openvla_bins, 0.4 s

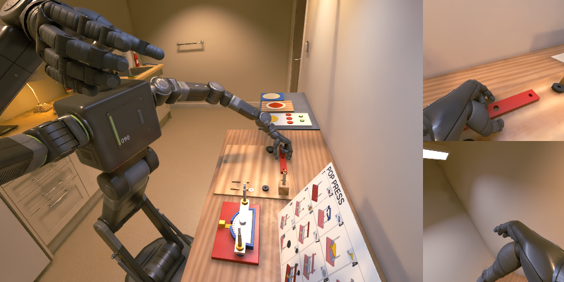R -80 -100 247, 95 32 6, -6 34 -94, 96, tips 15 -12 123, 21 106 124, 4 106 125, -13 107 122, -28 104 102. L 371 84 1155, -2 100 2, -97 -3 24, 28, tips 15 -17 125, 15 -77 126, 6 -43 74, -10 -40 66, -21 -39 59. Base. Camera 716, -10 -86 -50

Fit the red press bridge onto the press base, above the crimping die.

128 128 128 128 128 128 255 128 128 128 128 128 128 128 128 128 128 128 128 128 128 128 128 128 128 128 128 128 34 128 123 128 128 136 128 128 128 128 128 128 128 128 128 128 128 128 128
